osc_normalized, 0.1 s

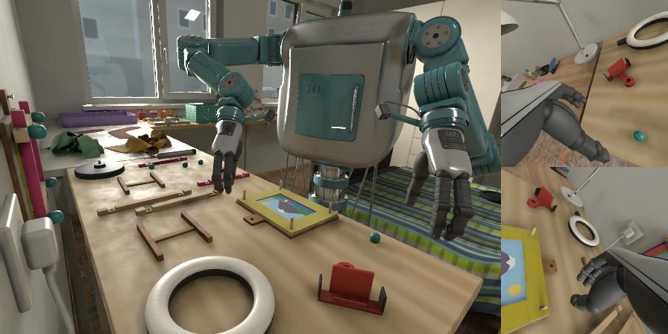R 523 -58 66, 0 -2 -100, 92 40 -1, 26, tips 15 27 124, 24 67 126, 6 68 125. L 449 305 88, 0 -6 -100, -88 -47 3, 90, tips 15 6 125, 24 -100 125, 6 -99 125. Base. Camera 927 299 275, -77 -56 -30, -60 80 4

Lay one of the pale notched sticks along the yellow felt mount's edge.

[0.024, -0.070, -0.003, 0.007, 0.003, 0.162, 0.46, 0.000, 0.000, 0.000, 0.000, 0.000, 0.000, 0.000, 0.000, 0.000, 0.000, 0.000, 0.000, 0.000, 0.000, 0.000, -0.88, 0.000, 0.000, 0.000, 0.000, 0.000, 0.000, 0.000, 0.000, 0.000, 0.000, 0.000, 0.000]
